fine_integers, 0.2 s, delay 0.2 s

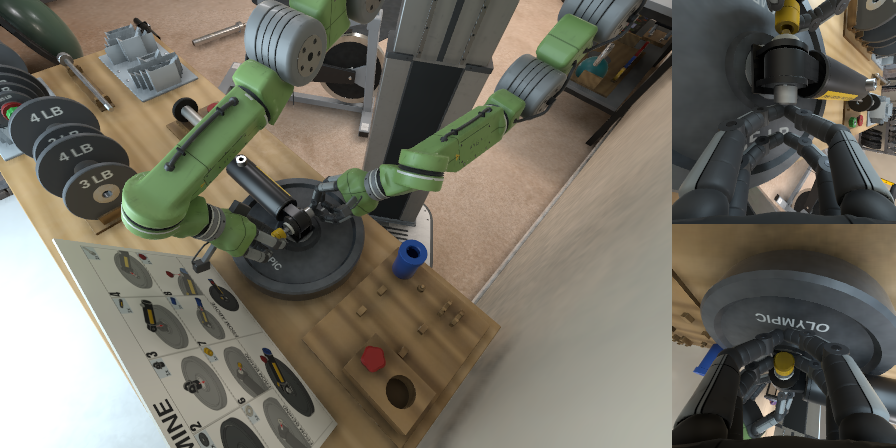R 472 -313 62, -31 48 -82, -57 -79 -24, 0, tips 18 -7 146, 18 6 146, -18 19 147, -18 -20 146. L 358 -230 67, -8 -69 -72, -45 -62 64, 0, tips 18 6 146, 18 -7 146, -18 -7 146, -18 6 146. Base. Camera 772 -169 653, -54 -3 -84, -16 98 7
47220,-31316,6246,-25721,7345,6305,0,1823,-657,14601,1842,640,14616,-1842,1871,14667,-1842,-1950,14629,35767,-23007,6706,23052,-5918,1307,0,1811,633,14594,1842,-668,14620,-1842,-655,14586,-1842,638,14571,0,0,0

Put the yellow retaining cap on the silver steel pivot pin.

46463,-30705,6220,-25710,7335,6322,0,1823,-411,14443,1842,326,14421,-1842,1476,14565,-1842,-1567,14540,35880,-23108,6707,23054,-5915,1318,0,1811,-1431,13435,1842,2250,12759,-1842,2273,12678,-1842,-2317,12669,-5,30,0
